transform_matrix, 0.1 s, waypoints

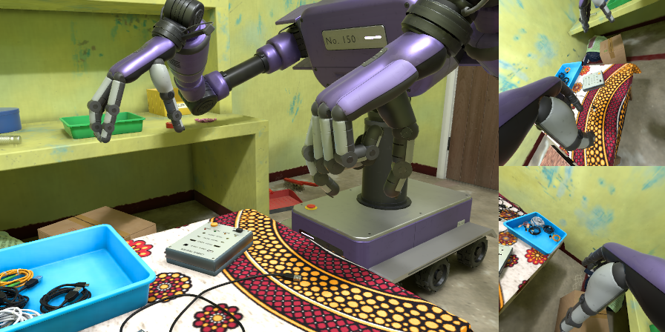R 919 -71 223, 0 0 -100, 100 0 0, 168, tips 26 -18 216, 37 182 218, 7 183 219, -22 184 213, -49 181 180. L 759 518 188, -8 1 -100, -76 65 7, 45, tips 27 -30 217, 27 -126 212, 11 -76 130, -18 -70 116, -38 -69 105. Camera 1246 934 393, -53 -81 -26, -83 55 -2
right matrix: 0.001 1.000 0.001 0.919 1.000 -0.001 0.001 -0.071 0.001 0.001 -1.000 0.223; gripper: 0.168; thumb: 0.026 -0.018 0.216; index: 0.037 0.182 0.218; middle: 0.007 0.183 0.219; ring: -0.022 0.184 0.213; little: -0.049 0.181 0.180
left matrix: -0.646 -0.759 -0.083 0.759 -0.762 0.647 0.012 0.518 0.044 0.071 -0.997 0.188; gripper: 0.045; thumb: 0.027 -0.030 0.217; index: 0.027 -0.126 0.212; middle: 0.011 -0.076 0.130; ring: -0.018 -0.070 0.116; little: -0.038 -0.069 0.105

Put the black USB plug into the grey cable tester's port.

right matrix: 0.000 1.000 0.000 0.919 1.000 0.000 0.000 -0.071 0.000 0.000 -1.000 0.224
left matrix: -0.748 -0.659 -0.084 0.770 -0.662 0.749 0.013 0.507 0.055 0.066 -0.996 0.174; gripper: 0.028; thumb: 0.027 -0.041 0.203; index: 0.030 -0.112 0.198; little: -0.037 -0.069 0.104
